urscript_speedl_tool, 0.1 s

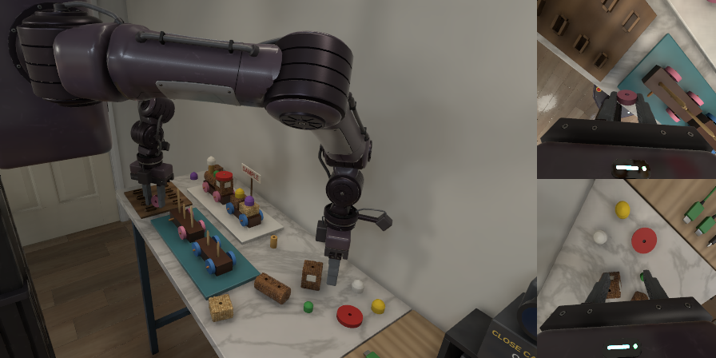R 164 517 626, 0 100 0, -21 0 -98, 57. L -310 527 916, 0 100 1, 95 0 -30, 32. Base. Camera 604, 2 43 90, 100 -4 0

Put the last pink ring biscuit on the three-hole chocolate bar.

speedl(in_tool([0.000, 0.000, 0.000, 0.00, 0.00, 0.00]), a=5) # right
rq_move(122) # right
speedl(in_tool([-0.045, 0.057, 0.016, 0.00, 0.00, 0.75]), a=5) # left
rq_move(183) # left
set_base([0.000, 0.000, 0.00])
